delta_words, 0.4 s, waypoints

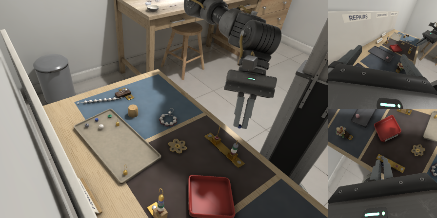R 206 411 436, -16 79 -60, -96 0 27, 9. L 359 293 14, -88 24 41, 43 7 90, 110. Base. Camera 507, 3 65 76, 100 -4 0

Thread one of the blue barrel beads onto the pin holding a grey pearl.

R left 4 down 1 near 14 tipaway 0 close 9 L down 1 B500500500
